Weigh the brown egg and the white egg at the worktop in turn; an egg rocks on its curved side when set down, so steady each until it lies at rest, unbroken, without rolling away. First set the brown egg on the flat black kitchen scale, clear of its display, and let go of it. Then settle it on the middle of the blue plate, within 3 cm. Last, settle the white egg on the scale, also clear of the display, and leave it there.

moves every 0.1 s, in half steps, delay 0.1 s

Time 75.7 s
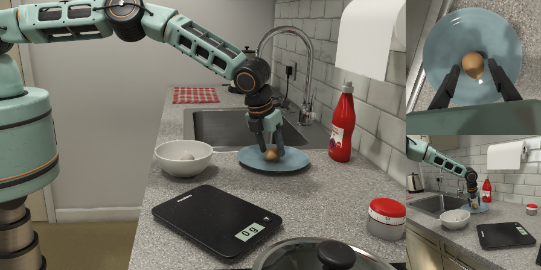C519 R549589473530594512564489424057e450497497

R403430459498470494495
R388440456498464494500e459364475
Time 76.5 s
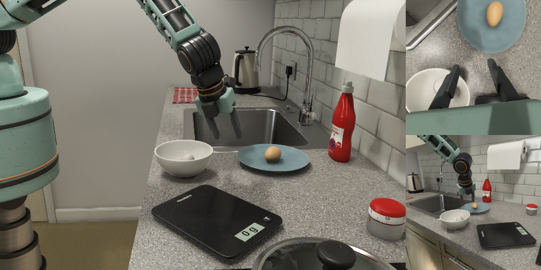C519 R515573458532592523588481456052e437459488

R372490446498458488500e441440426
R376498448498462488500e445452426
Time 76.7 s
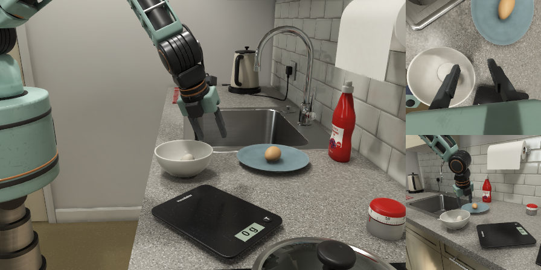C519 R507572455532591525591478464052e433453483

R388512454498466490500e456470433
R409522465498474492500e468484443
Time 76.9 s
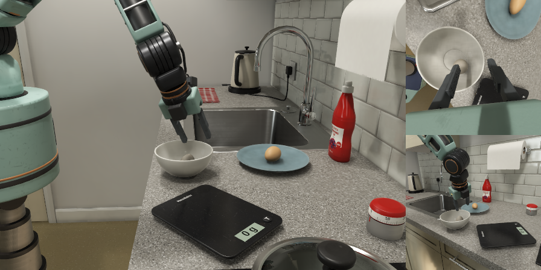C519 R495572450533590529594474477052e428449477

R439522478498482496500
hold
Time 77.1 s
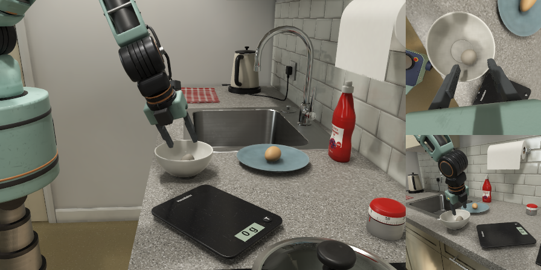C519 R488574447533589531594471484052e425447472

hold
hold
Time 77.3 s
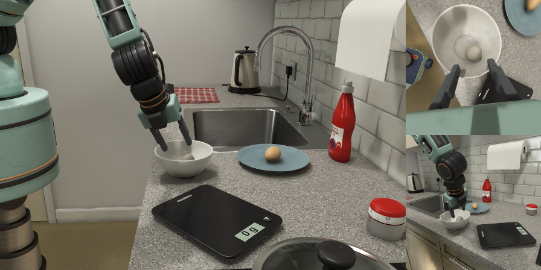C519 R485575446532589531595471486052e424447469

hold
hold
R508520508
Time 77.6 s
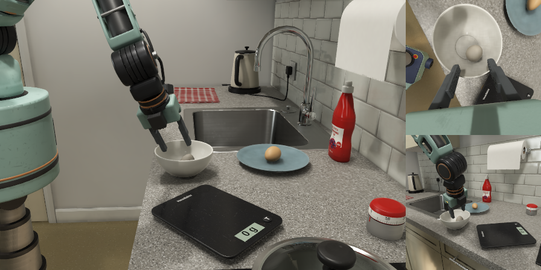C519 R485575446532590531595471486052e424447469

R515542516500502500500
R525566525
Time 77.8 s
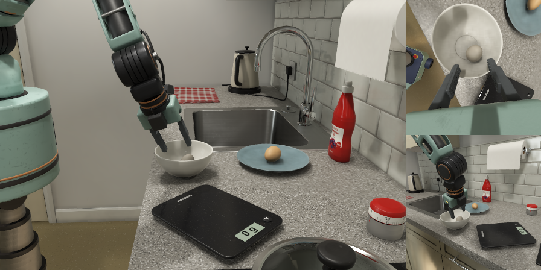C519 R486576446532590531595471486052e424448469

R529576527
R525572525
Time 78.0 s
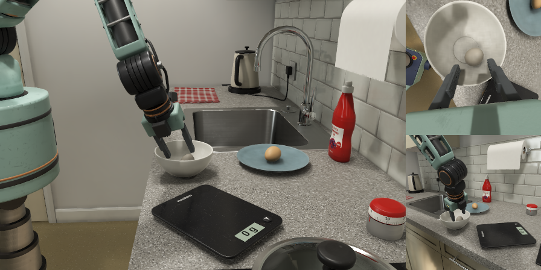C519 R488582448532590531595471486052e427451469

R521560521
R512538514
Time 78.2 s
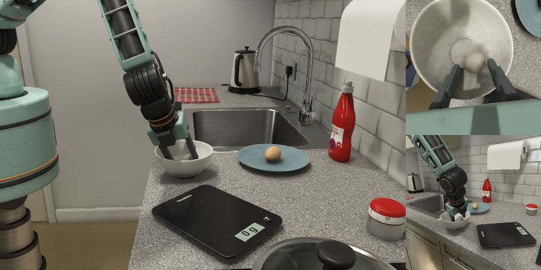C519 R490588450532590531595471486052e430455469

hold
R502506502
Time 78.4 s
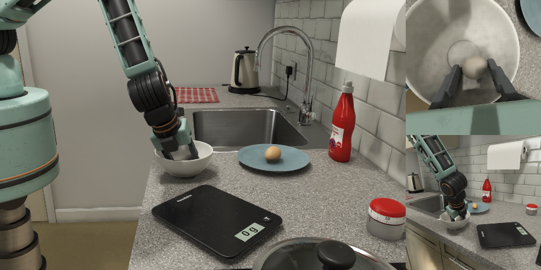C519 R491591452532590531595471486052e432458468

R500500500500500500491
hold
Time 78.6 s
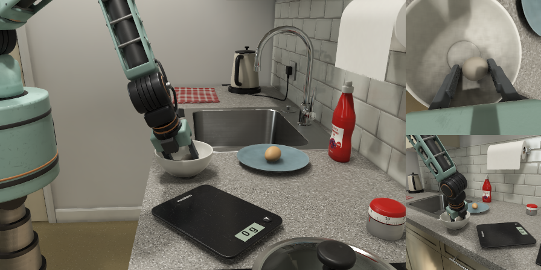C519 R491591452532590531595471486052e432459468

hold
hold
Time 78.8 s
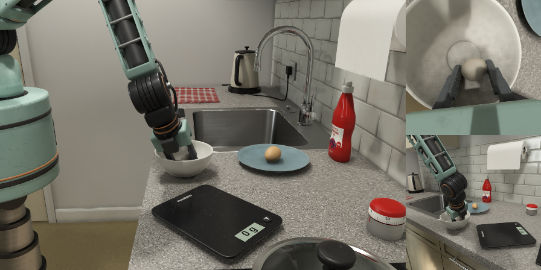C519 R491591452532590531595471486045e432459468

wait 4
R500498498
hold
hold
R500486500
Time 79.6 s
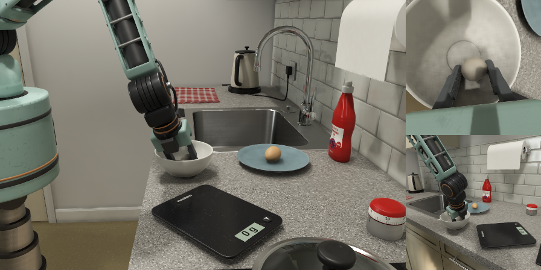C519 R491591452532590531595471486044e432459468

R500472500498500500500
R500450498494500502500
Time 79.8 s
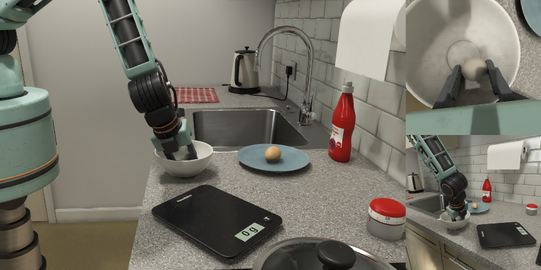C519 R491591452532590531595471486044e432459469

R500432490484500505500
R503418468466500509500
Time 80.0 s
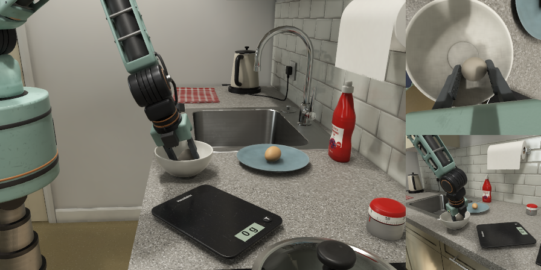C519 R491586451531590529595471486044e431457470

R508414442448500514500
R517428409435498518500
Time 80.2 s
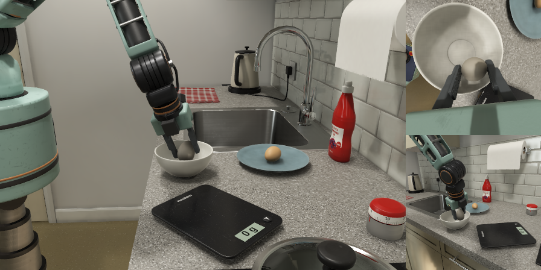C519 R491580449529593521596473489044e430452475

R524448387425498521500
R528474373421498523500
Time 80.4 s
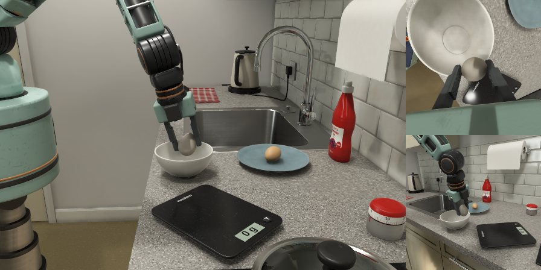C519 R492574442524597504597476494044e430449485

R530490371417498523500e564600620
R528504373417498525500
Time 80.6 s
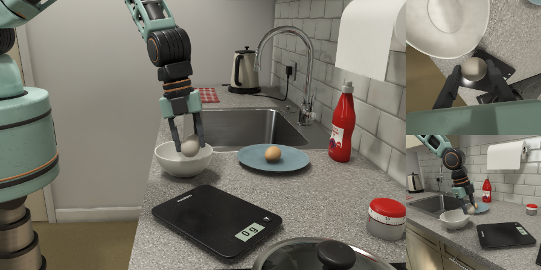C519 R495573432518597483598481499044e434453494

R528514375417498525500
R528524381421498525500
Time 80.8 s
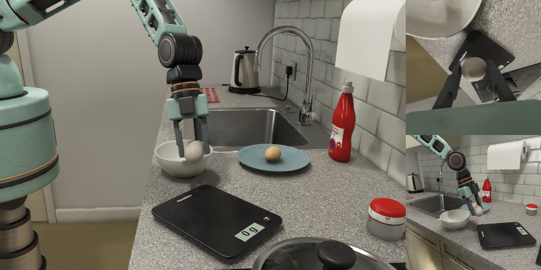C519 R497573421512592462599488503044e439462503

R528532389423498525500e550714572
R525542403431498524500e536726549
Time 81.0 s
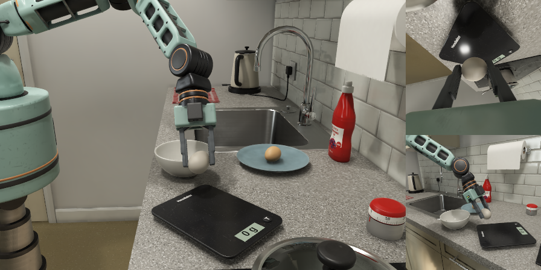C519 R499575412506582444600496505044e444476511

R521552415437498522500
R514558439451500518500
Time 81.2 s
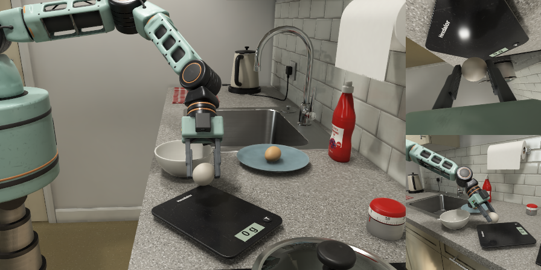C519 R501578404501571429600503505044e448493515

R509558462466500511500e494662504
R503544482480500507500e488608506
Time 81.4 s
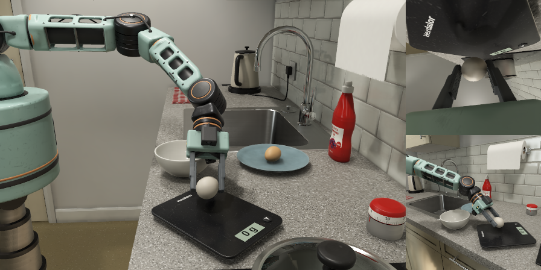C519 R502583399498560420600509504044e449510517

hold
R500512498
